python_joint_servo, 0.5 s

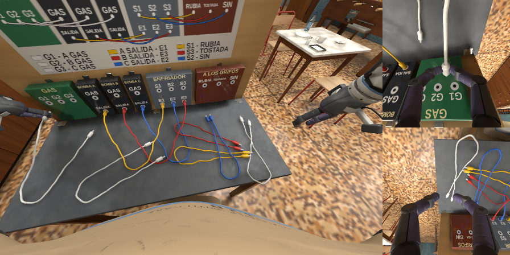R joints 141 61 -122 128 -79 16 53, 344 -365 241, 20 3 -98, -17 99 0, 27, tips 0 -22 146, 0 22 146. L joints 112 78 -115 74 -61 6 2, 442 615 162, 44 1 -90, -5 100 -1, 10, tips 0 13 145, 0 -13 146. Torso joints 527. Base. Head 0 54. Camera 91 1 567, 58 0 -81, 0 -100 0
right.servo_j([2.455, 1.072, -2.135, 2.229, -1.381, 0.271, 0.932])
right.gripper.move(0.027)
right.move_thumb(0.000, -0.022, 0.146)
right.move_index(0.000, 0.022, 0.146)
left.servo_j([1.963, 1.356, -2.000, 1.300, -1.070, 0.099, 0.027])
left.gripper.move(0.010)
left.move_thumb(0.000, 0.013, 0.145)
left.move_index(0.000, -0.013, 0.146)
torso.move(0.527)
base.move(0.000, 0.000, 0.000)
head.move(-0.001, 0.944)

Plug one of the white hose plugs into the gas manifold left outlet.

right.servo_j([2.456, 1.074, -2.135, 2.232, -1.382, 0.270, 0.934])
left.servo_j([1.974, 1.211, -2.066, 1.111, -1.060, 0.144, 0.121])
left.gripper.move(0.000)
left.move_thumb(0.000, -0.014, 0.130)
left.move_index(0.000, 0.025, 0.121)
head.move(-0.002, 0.942)
